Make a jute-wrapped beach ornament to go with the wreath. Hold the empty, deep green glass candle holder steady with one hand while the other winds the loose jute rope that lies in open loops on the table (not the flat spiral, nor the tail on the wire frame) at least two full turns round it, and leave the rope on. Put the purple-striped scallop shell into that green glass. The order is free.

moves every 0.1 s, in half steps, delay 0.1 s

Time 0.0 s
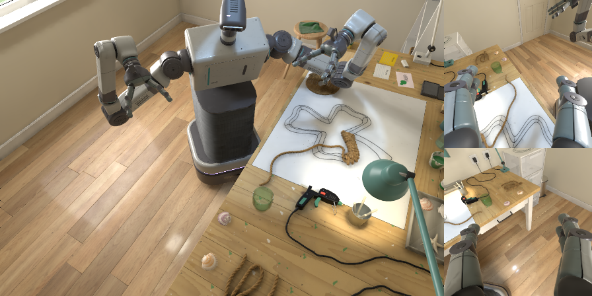C551 R429664434539551423409507459126t500425646i512574647m488574647e368718487 L573649458426543448450518585126t500575645i512426647m488426647e638706528

R499498502 L499498502
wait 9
Re505502493
Re512506483
Re519510476
Rt500501500i500499500m500499500e523510471 Lt500498500i500502500m500502500
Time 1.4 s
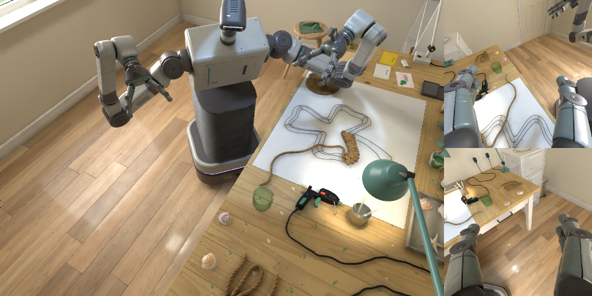C551 R430664434539551423409507459126t500425646i512574647m488574647e370720484 L573649458426543448450518585126t500575645i512426647m488426647e638706528

R509502493502500501500t500507500i500493500m500493500e522506470 L492504494499494502500t500493500i500507500m500507500
R519510480507498505500t500512500i500488500m500488500e509496480 L480514485497488501500t500488500i500512500m500512500
R531520463511496509500t500511500i500489500m500489500 L467528471497480503500t500489500i500511500m500511500
R539526454515494511500t500509499i500490499m500490499 L456538459494472504500t500492500i500505500m500505500
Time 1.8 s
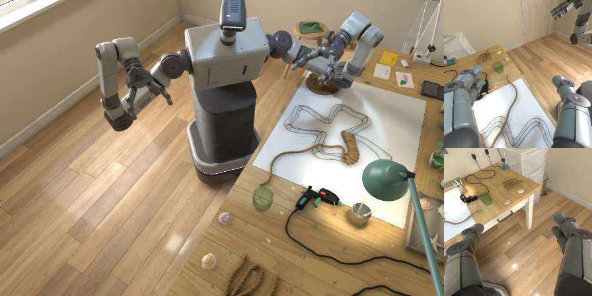C551 R433666430538556426410506458109t500436646i512562647m488562647e372718479 L570652454430541442444518581109t500564646i512437647m488437647e638708529

R547532446517494512500t500507500i500489500m500489500 L449548452495466507500t500499501
R554534440516494513500t500505500i500489500m500489500 L444550448493464506500t500506500
R555534439516494513500t500506500i500488500m500488500e478426486 L444550448493464506500t500500499i500503500m500503500
R555536439519494512500t500507500i500489497m500489497e487424475 L446550448493464506500t500497499
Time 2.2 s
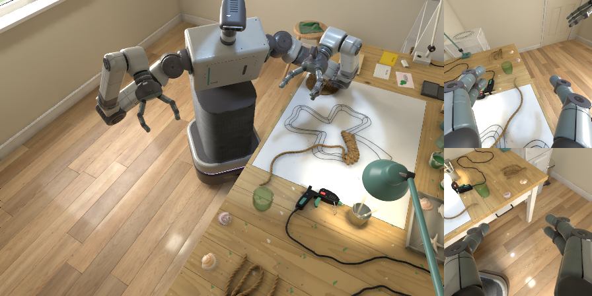C551 R444674418535568435411503455089t500444646i512549647m488549647e367705478 L559663443445536425425518564109t500565646i512439647m488439647e637711530

R552536440519492512500t500508500i500489492m500489492e510444456 L447548451495466507500i500499500m500499500
R551534437517492512500t500508500i500491491m500491491e532466440 L446548448495466507500t500493501i500504501m500504501e474516450
R553534438517492512500t500509497e557494424 L444548448493464506500t500499500i500499500m500499500e462522436
R558536436519494512500t500509493i500497494m500497494 L443552445493464506500t500495501i500505500m500505500e450530424
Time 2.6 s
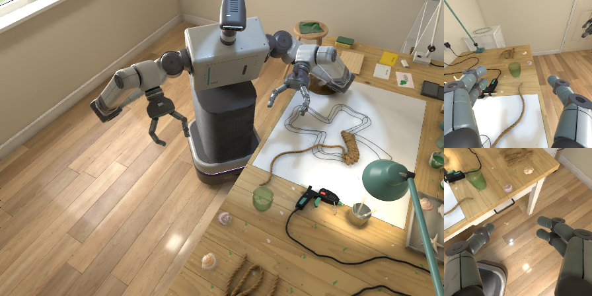C551 R454682405531579447413501451066t500454645i512537638m488537638e372697467 L548673432463531413412517544100t500558646i512441647m488441647e633713521

R561538435518494514500t500509490e579506418 L441550444493462506500t500490501i500509501m500509501e437534418
R562538433518492514500t500505493i500499498m500499498e579498427 L439552443493462506500t500501499i500499499m500499499e423538417
R501496503500500500500t500504494e503502497 L501496503500500500500t500504499i500497499m500497499
Rt500501501i500498500m500498500
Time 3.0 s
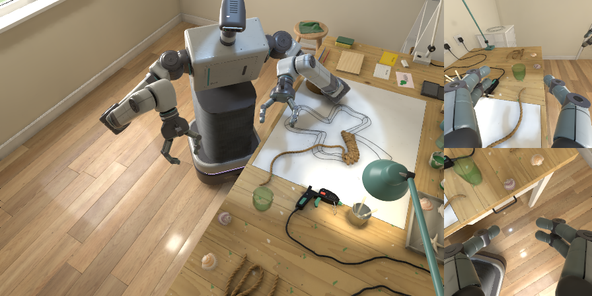C551 R463689395527586457415501448055t500463636i512535635m488535635e383698456 L544679426474529408407516532096t500556646i512444647m488444647e627716514

Rt500500503
Rt500500503 L504504495
R503498499t500501500
R498496504t500498499i500502500m500502500
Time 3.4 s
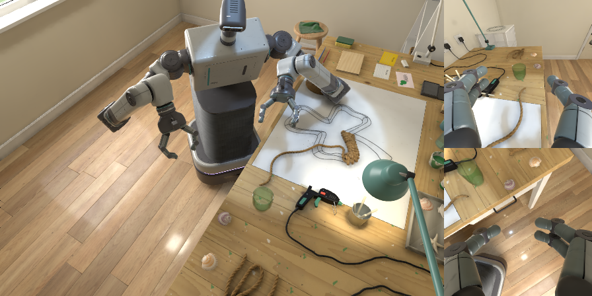C551 R460687398528584454414501449053t500463638i512533635m488533635e381698458 L544679425474529408407516532100t500559646i512442646m488442646e627716514

Rt500500496 L498496504e511484505
R501496503 Le528456510
R501494503 Le539434515
Le538430518
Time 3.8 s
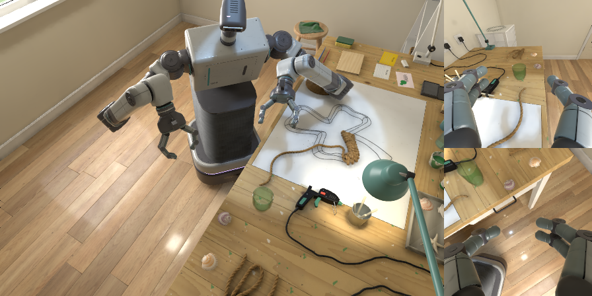C551 R460687398528584454414501449054t500464634i512535635m488535635e380698458 L543679425474529408407516532100t500559646i512442646m488442646e632709515

Le531432518
Le528434516
Le523438517
Le520438515
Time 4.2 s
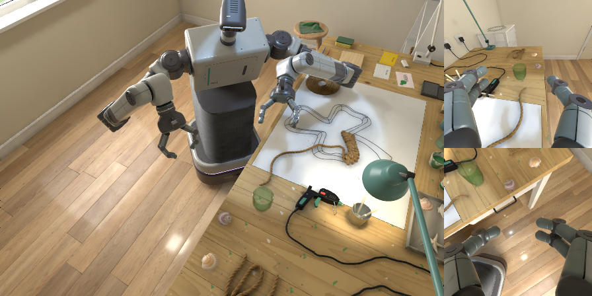C551 R460687398528584454414501449054t500464634i512535635m488535635e380698458 L543679426474529408407516532100t500559646i512442646m488442646e637695518

R499496502 Le515438515
Le512442514
Le510444513
Le506448511
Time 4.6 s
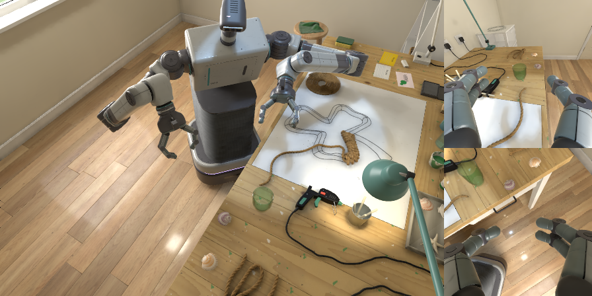C551 R460687398528584454414501449054t500464634i512535635m488535635e380698459 L543679426474529408407516532100t500559646i512442646m488442646e640682522

Le505446513
Le502448512
Le500450511
Le501460509
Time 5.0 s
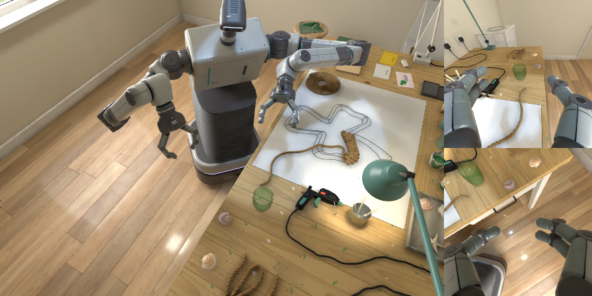C551 R460687398528584454414501449054t500464634i512535635m488535635e380698459 L543679426474529408407516532100t500559646i512442646m488442646e641671524

hold
L501498503
hold
R501496503
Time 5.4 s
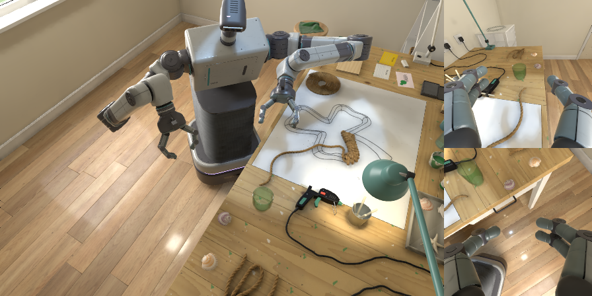C551 R460687398528584454414501449054t500464634i512535635m488535635e380698459 L543679426474529408407516532100t500559646i512442646m488442646e641668525

hold
R506500496502500501500 L494502498500496500500
R514508487505498504500e513490486 L486512487497490501500
R525518472508496508500e526486474 L472524475497482503500
R535526459511494509500 L459534463496476505500
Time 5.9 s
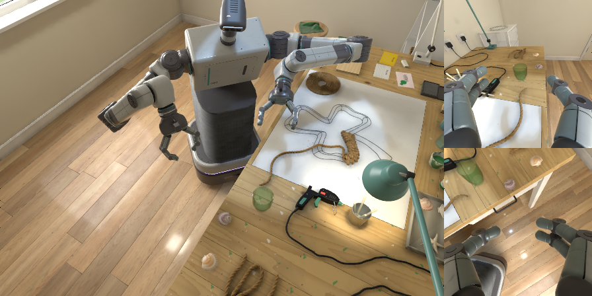C551 R462689395526586457415500448054t500464634i512535635m488535635e382696456 L541682423479528406405516526100t500559646i512442646m488442646e638669518

R546534450515492511500e560494452 L448542454496470505500
R550538445517492512500e563484451 L446548448493466506500
R552538440518492514500e572482450 L440550446493462506500
R552538440516492513500e579484453 L440546446493462506500e385520387
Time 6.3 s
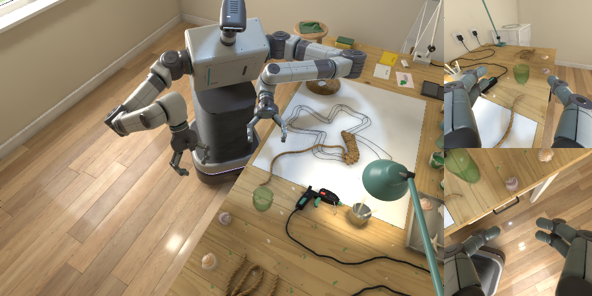C551 R472697384521593469418500443054t500464634i512535635m488535635e395694447 L531691412500524403401512503100t500559646i512442646m488442646e622672494

R556540441516492513500e579474458 L440548446493462506500e374494402
R553542442516494513500e582474461 L445554446493462506500e367472419
R551542443514494513500 L457554444493462506500e367468434
R549546447514492513500 L469554445494464504500e374480450
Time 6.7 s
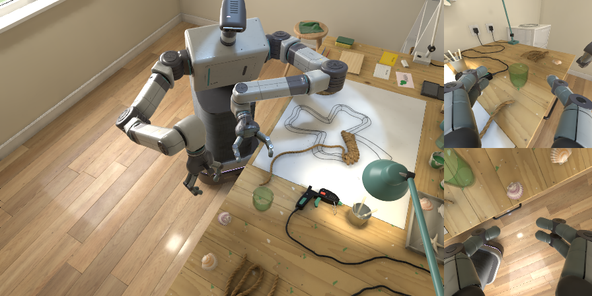C551 R483706372513598482421499439054t500464634i512535635m488535635e411689439 L520703400525520405403508476100t500559646i512442646m488442646e595668477

R545544452514492513500 L482552451494466504500e385490464
R539542460512494512500 L492548457496468505500e400496474
R534540467511494509500 L500548461496470505500e410502481
R530540471511494509500 L508546462496472505500e414504487
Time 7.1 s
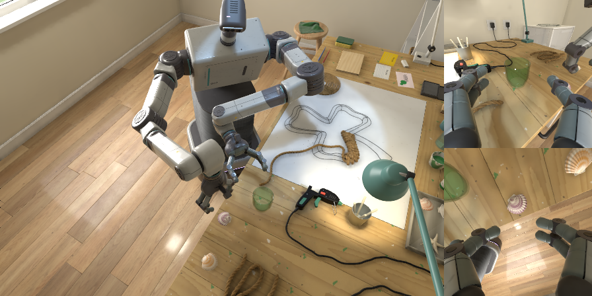C551 R490716363505600493424499435054t500464634i512535635m488535635e428686435 L518713390545518413411504454100t500559646i512442646m488442646e574666471

R523536477511496509500 L512538466496476505500e427504493
R518528484508496508500 L515526476496482505500e445504496
R512518492505498504500 L512518488498488504500e464506498
R507508499501498503500 Le484508497
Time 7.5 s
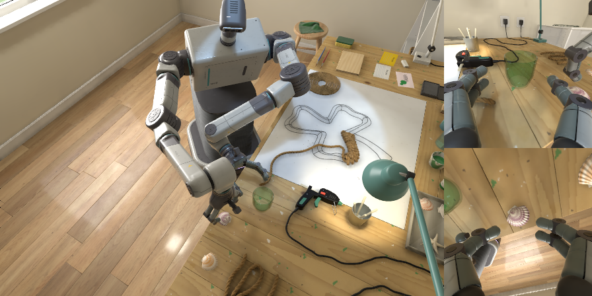C551 R494723359500600500426500433054t500464634i512535635m488535635e440683435 L521721385557517419418500442100t500559646i512442646m488442646e563666470

hold
hold
hold
hold
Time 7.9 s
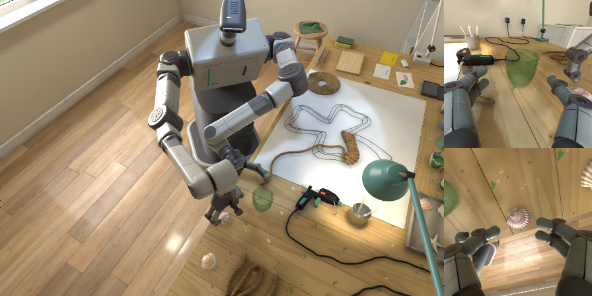C551 R494723358500600500426500432054t500464634i512535635m488535635e440683435 L521721385557517420418500442100t500559646i512442646m488442646e562666470

hold
L501494503
hold
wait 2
R498514504
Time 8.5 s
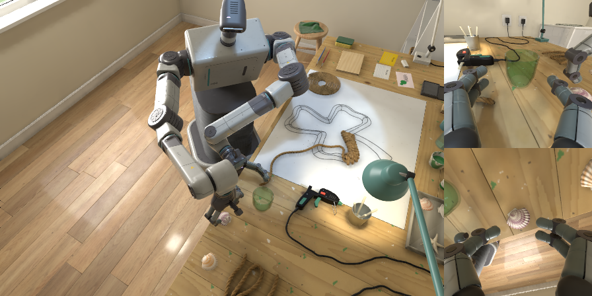C551 R494723358500600500426500432054t500464634i512535635m488535635e440683435 L521720385557517420418500442100t500559646i512442646m488442646e562666470

R497530501
R496540500
R497532501
R498524504
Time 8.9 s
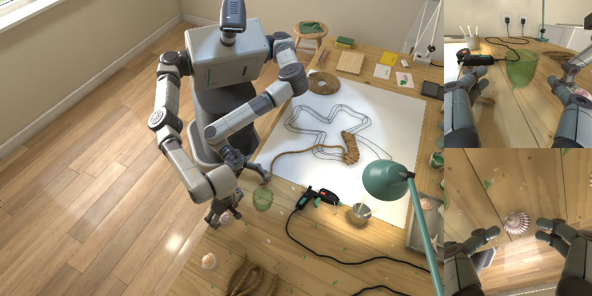C551 R494730358500600500426500432054t500464634i512535635m488535635e440686435 L521720384557517420418500442100t500559646i512442646m488442646e562666470

R500518504
R500514504 L503496503
R500512504
R500508504
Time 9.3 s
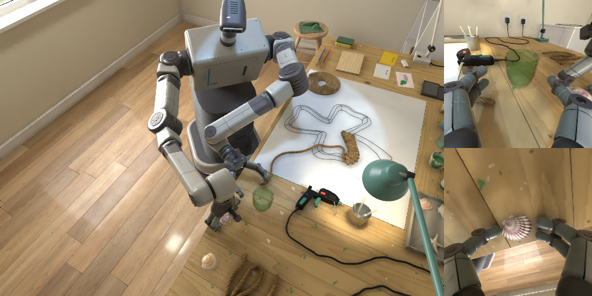C551 R494733358500600500426500432054t500464633i512535635m488535634e439688435 L521720385557517420418500442100t500559646i512442646m488442646e563665470

hold
hold
Rt500505496i500494496m500494496
hold
hold
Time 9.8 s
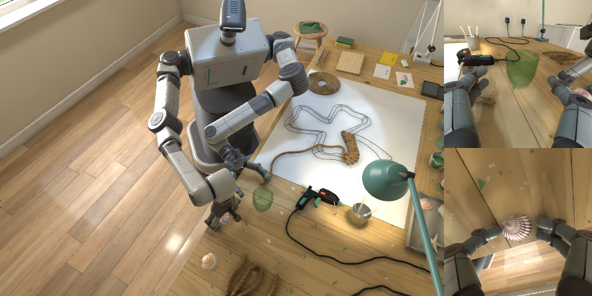C551 R494734358500600500426500432049t500466631i512533632m488533632e439688435 L521720385557517420418500442100t500559646i512442646m488442646e562666470

Ri500496499m500496499
Ri500495500m500495500
Rt500501501
Rt500505500i500501500m500501500
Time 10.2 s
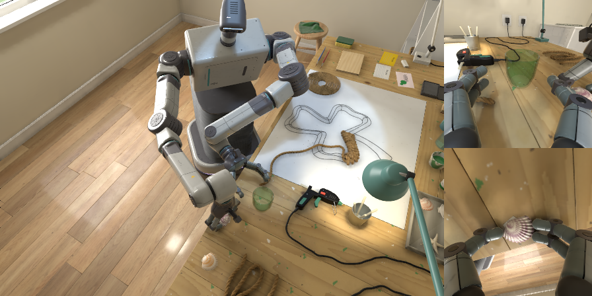C551 R494734358500600500426500432043t500468629i512528630m488528630e439688435 L521720385557517420418500442100t500559646i512442646m488442646e563665470

Rt500508499i500500499m500500499
hold
Ri500499500m500498500
Rt500503499
